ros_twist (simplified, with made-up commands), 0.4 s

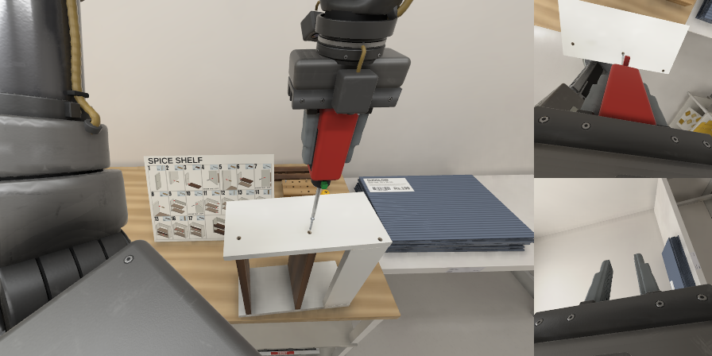R 250 -610 320, 99 -15 0, 0 0 -100, 32. L 362 140 518, 0 -1 -100, 65 -76 0, 42. Base. Head 38 42. Camera 116 51 696, 59 46 -67, 61 -79 0

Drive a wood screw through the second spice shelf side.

right_twist: {linear: {x: 0.000, y: 0.000, z: 0.000}, angular: {x: 0.00, y: 0.00, z: 0.00}}
right_gripper: {position: 0.032}
left_twist: {linear: {x: 0.002, y: -0.001, z: -0.044}, angular: {x: 0.00, y: 0.00, z: 0.00}}
left_gripper: {position: 0.032}
cmd_vel: {linear: {x: 0.000, y: 0.000}, angular: {z: 0.000}}
head: {pan: 0.00, tilt: 0.00}
